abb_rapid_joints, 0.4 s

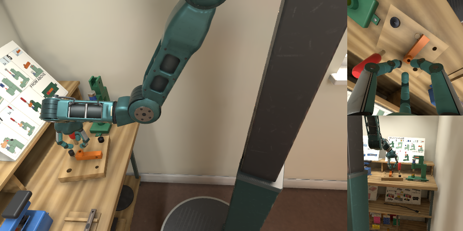R joints -25 21 75 -43 -85 -95, 525 116 935, 13 0 -99, -53 85 -7, 29, tips 0 -23 152, 20 11 153, -20 11 152. Torso joints 841. Base. Camera -69 479 1543, 33 -69 -65, -91 -41 -4
MoveAbsJ [-24.9,20.6,75.3,-42.8,-84.8,-95.2], vmax, fine, tool0;
g_MoveTo 28.8;
Set_thumb [0.0,-22.8,152.0];
Set_index [19.6,11.3,152.5];
Set_middle [-19.6,11.3,152.2];
Set_torso [840.9];
Set_base [0.0,0.0,0.0];

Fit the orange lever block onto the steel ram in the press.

MoveAbsJ [-25.5,22.6,69.6,-42.0,-85.4,-92.0], vmax, fine, tool0;
g_MoveTo 29.3;
Set_thumb [0.0,-23.0,152.1];
Set_index [20.0,11.4,152.6];
Set_middle [-19.8,11.7,152.4];
